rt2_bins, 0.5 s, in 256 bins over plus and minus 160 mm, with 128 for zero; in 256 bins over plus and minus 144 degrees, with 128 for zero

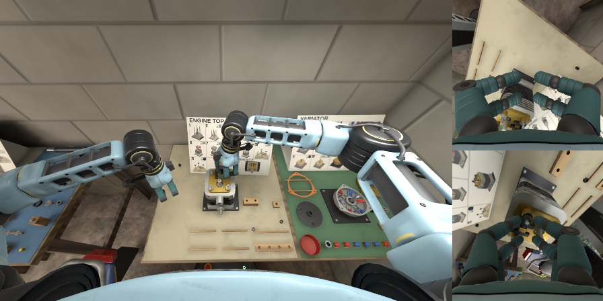R 426 8 1022, -7 15 -99, -90 -44 0, 17, tips 19 -17 131, 19 17 131, -19 15 130, -19 -15 130. L 358 206 1026, 0 0 -100, 86 51 0, 16, tips 19 16 109, 19 -16 109, -19 -16 109, -19 16 109. Base. Head 0 52. Camera 129 1 1526, 62 0 -79, 0 -100 0

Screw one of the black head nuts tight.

0 123 115 128 128 128 181 240 128 131 128 128 123 127 128 125 128 128 132 128 128 128 128 128 128 128 219 128 128 128 128 128 128 128 128 128 128 128 128 128 128 128 128 128
